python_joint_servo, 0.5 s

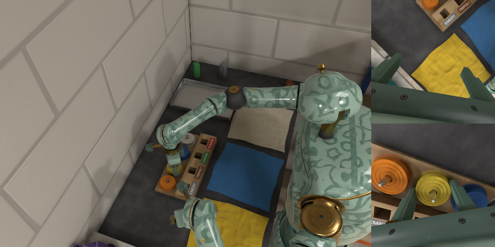R joints 96 1 -89 53 117 -104 56, 611 -11 832, 0 0 -100, 47 -88 -1, 60. L joints 92 71 -58 123 134 -102 25, 460 251 1009, 22 -37 -90, -87 -50 0, 110. Torso joints 225. Base. Camera 310 679 1987, 21 -61 -77, -96 -26 -5
right.servo_j([1.676, 0.025, -1.559, 0.931, 2.040, -1.815, 0.985])
right.gripper.move(0.060)
left.servo_j([1.609, 1.230, -1.007, 2.151, 2.331, -1.780, 0.440])
left.gripper.move(0.110)
torso.move(0.225)
base.move(0.000, 0.000, 0.000)

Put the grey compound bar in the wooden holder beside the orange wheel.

right.servo_j([1.711, 0.035, -1.549, 0.956, 2.083, -1.859, 1.017])
right.gripper.move(0.075)
